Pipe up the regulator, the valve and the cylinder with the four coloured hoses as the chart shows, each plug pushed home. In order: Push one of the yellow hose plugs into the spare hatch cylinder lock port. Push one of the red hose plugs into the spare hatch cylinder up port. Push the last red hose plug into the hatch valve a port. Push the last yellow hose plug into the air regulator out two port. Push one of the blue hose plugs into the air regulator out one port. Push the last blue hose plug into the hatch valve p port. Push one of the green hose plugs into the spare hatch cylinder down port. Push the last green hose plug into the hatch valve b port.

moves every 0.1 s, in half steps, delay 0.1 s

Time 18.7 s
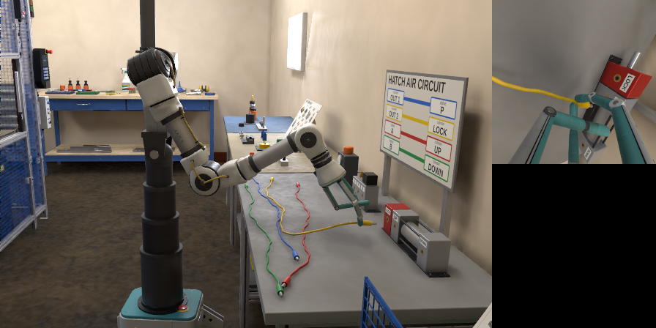C513 R584617584551586494585449491034t500553654i508504700m492504700e471594617

R548508562501466516500
R555510541501478510500
R551510521
R532504509
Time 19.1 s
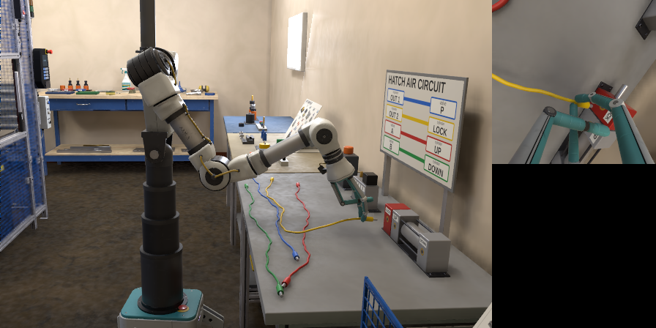C513 R592619594544590503590456506034t500553654i508504700m492504700e480588616

hold
hold
R499498503
hold
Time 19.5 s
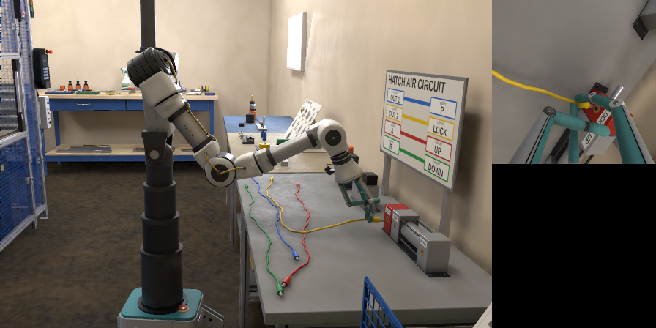C513 R595619595544590503590456507034t500553654i508504700m492504700e481587616

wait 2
R501492502
R503488503
R508488504
R508492504
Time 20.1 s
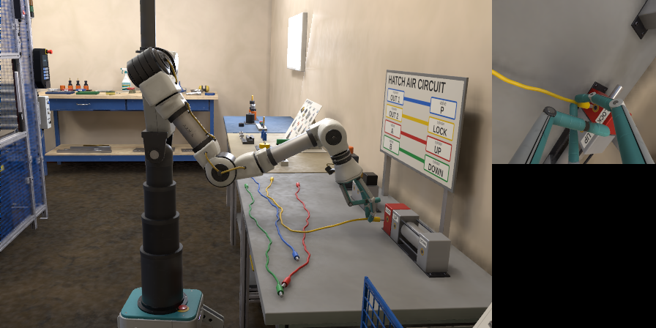C513 R596619595544590503590456507034t500553654i508504700m492504700e482586616

R509496503
R509496503
R509496503
R509498503
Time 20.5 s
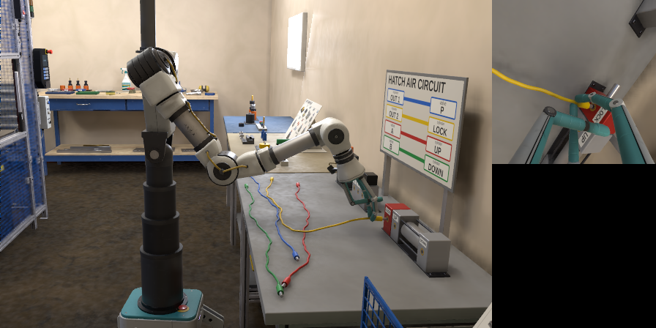C513 R598618595544590503590456507034t500553654i508504700m492503700e483585616

R509500503501500496500
R511504503501500491500
R511504503501500483500
R514502504501500477500
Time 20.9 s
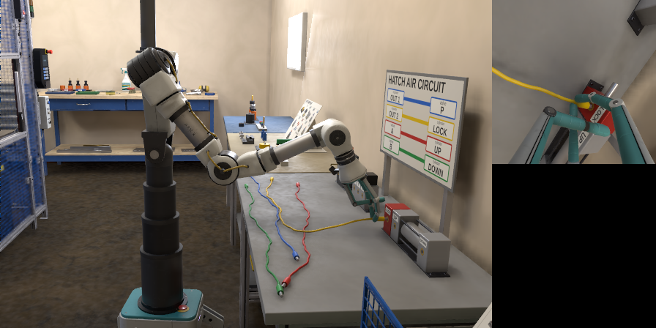C513 R599619595547588504588453507034t500553654i508503699m492503699e482586616

R518498505502500472500
R523496505502500474500
R533490504502500480500
R540488506
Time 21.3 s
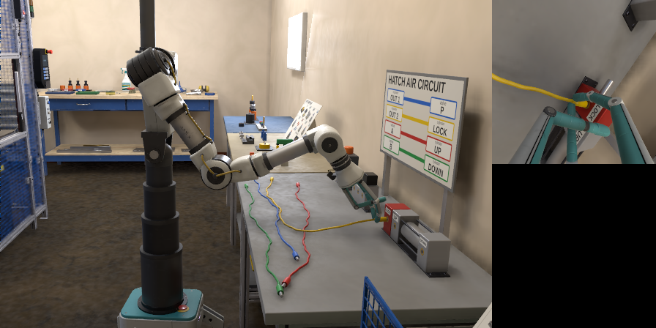C513 R602619596558581504581442506034t500553654i508496698m492496698e478589617

R536486507
R523490507
R504496505
R488502502
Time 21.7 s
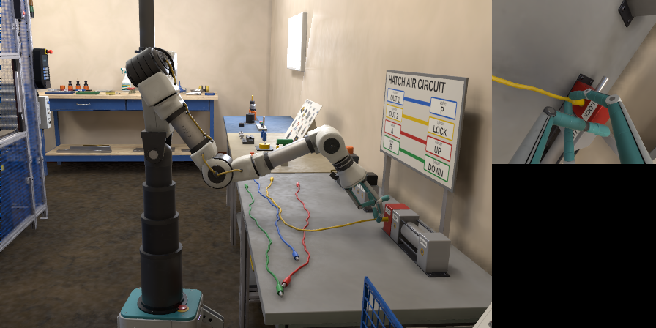C513 R605618596559581505581441506038t500553654i508492697m493492696e479588617

R479504500
R475504502
R482502502
hold
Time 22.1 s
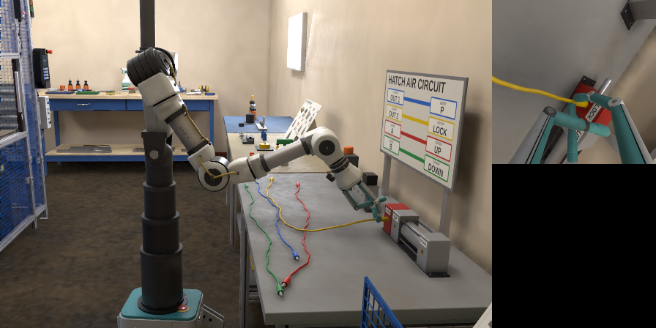C513 R602619596560580505580440506033t500553654i508502699m492502699e475591617

hold
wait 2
Ri512507499m488507499
Ri510505498m490505498
Ri510504497m490504497
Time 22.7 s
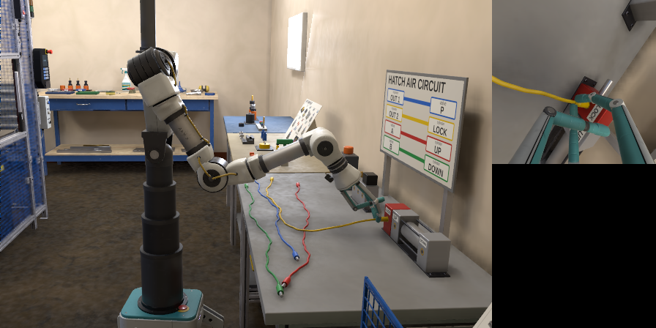C513 R601620596560580505580440506039t500553654i510506698m490506698e475591617

Ri511505500m489505500
Ri504503502m496503502
Ri501502502m499502502
hold
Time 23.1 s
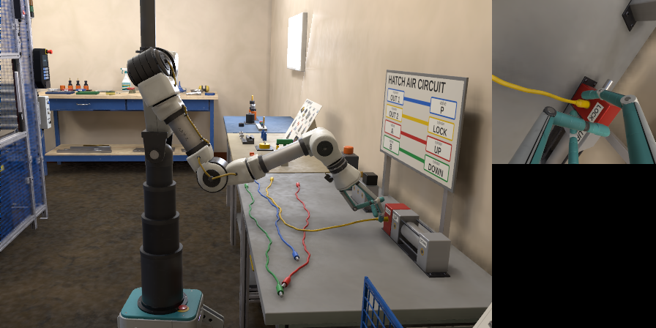C513 R601620596560580505580440506056t500553654i522512699m478512699e475591617

hold
Rm501500500
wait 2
R484476501
R467456496500502500500
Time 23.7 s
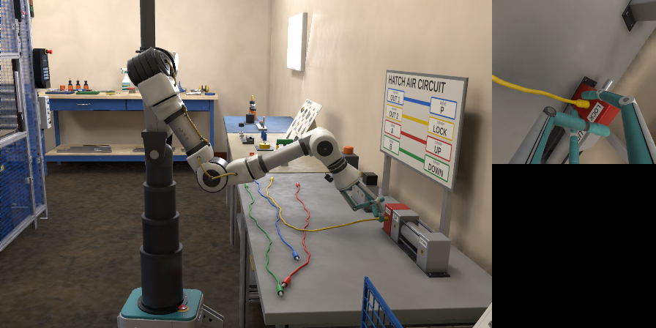C513 R601619596560580505580440506053t500553654i520511699m480511699e475591617

R444440482500512500500
R428442466499524498500
R427456456499536498500
R433472454499544498500
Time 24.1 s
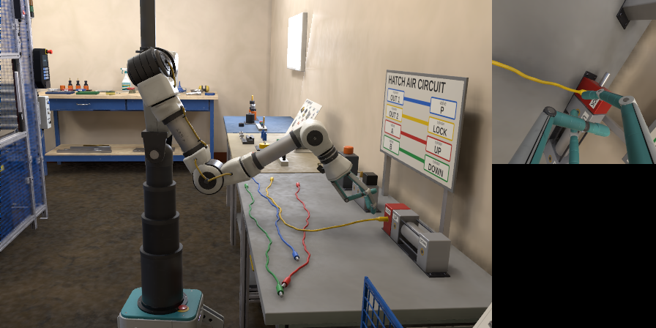C513 R591610591561579498579439498053t500553654i520511699m480511699e470594618

R441486454500548500500
R447494452498548501500
R449498453497548499500
R449500453497548499500
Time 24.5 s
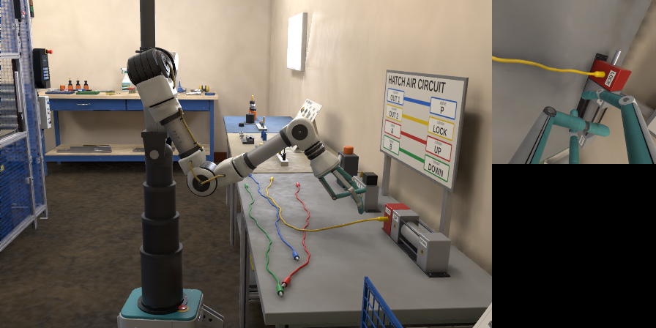C513 R582609581559579482575439477053t500553654i520511699m480511699e466597623

R451502453497550499500
R453500452497550499500
R454502450497550499500
R452502450497548499500
